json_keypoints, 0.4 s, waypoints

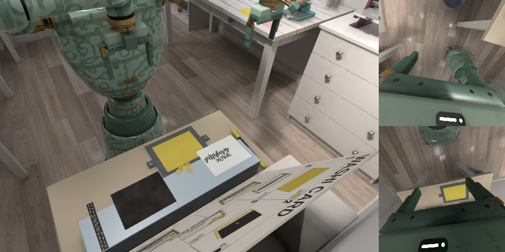R 345 -43 223, 0 0 -100, 0 100 0, 110. L 382 429 197, 0 -3 -100, 3 -100 3, 110. Base. Camera 945 -219 616, -58 36 -73, 53 85 0
{"right": {"points": [345.7, -42.9, 343.1, 345.5, -108.3, 223.4, 345.4, 21.7, 222.9]}, "left": {"points": [382.3, 432.0, 316.5, 384.1, 363.9, 198.2, 380.5, 493.9, 194.9]}, "base": [0.0, 0.0, 0.000]}

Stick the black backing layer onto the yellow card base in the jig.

{"right": {"points": [345.8, -42.6, 343.1, 345.6, -108.1, 223.4, 345.5, 21.9, 222.9]}, "left": {"points": [371.7, 465.3, 280.2, 376.9, 386.4, 169.0, 364.0, 514.7, 153.2]}, "base": [-0.1, 0.1, 0.000]}
